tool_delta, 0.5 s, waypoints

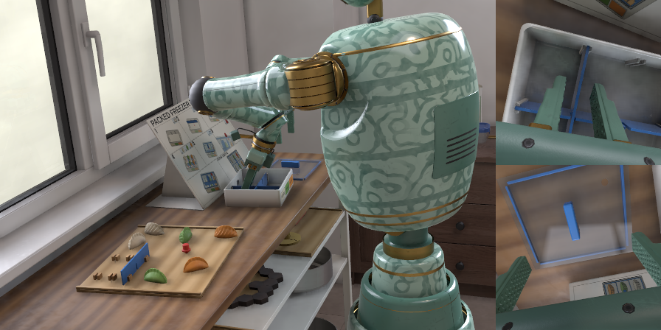R 65 616 2195, 0 100 0, -38 0 -92, 110. L -61 692 1964, -41 91 10, 25 0 97, 28. Base. Camera 740, -3 31 95, 100 9 0

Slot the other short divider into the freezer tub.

R500500500 L544438450506496479500
